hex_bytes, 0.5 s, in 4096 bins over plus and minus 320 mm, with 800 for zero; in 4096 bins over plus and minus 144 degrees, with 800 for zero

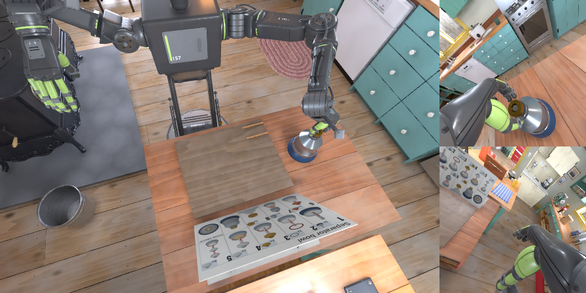R -389 445 387, 0 100 0, 19 0 -98, 96, tips 15 -12 123, 21 106 124, 4 106 125, -13 107 122, -28 104 102. L 377 663 396, -1 100 -1, -91 -1 -42, 42, tips 15 -18 125, 23 -75 125, 6 -75 125, -10 -41 65, -22 -39 59. Base. Camera 827, 1 90 44, 100 -1 0

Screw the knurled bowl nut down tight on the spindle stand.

8017FD7FF8008008000008008008008008008008008008008008008008008008007FD7FA7FA8027FF7D38FE800800800800800800800800800800800800800800800800800800
